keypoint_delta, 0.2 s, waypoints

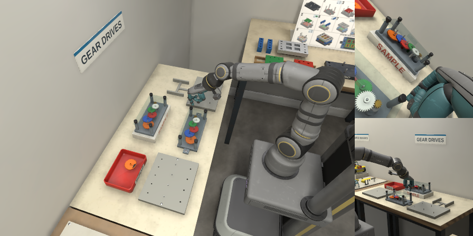R 69 698 692, 0 100 0, -95 0 30, 0, tips 18 37 68, 13 47 106, 5 36 62. Base. Camera 791, -1 75 66, 100 1 0

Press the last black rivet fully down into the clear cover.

R539499488500500499500500499t500500500i501493499m501500500 B500500500
